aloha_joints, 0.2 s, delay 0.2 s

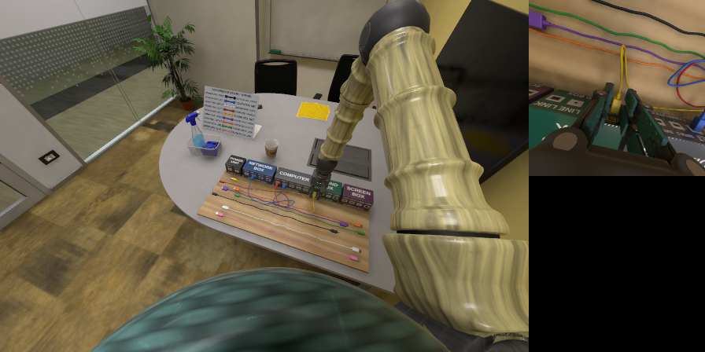R joints 116 11 -6 104 2 -11 16, 671 -357 82, 1 0 -100, 51 86 1, 21. Torso joints 791. Camera 129 -13 887, 65 -10 -75, -15 -99 0
[2.023, 0.200, -0.097, 1.821, 0.028, -0.185, 0.281, 0.19, 0.791]

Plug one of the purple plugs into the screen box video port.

[2.093, 0.214, -0.154, 1.936, 0.210, -0.144, 0.477, 0.25, 0.791]
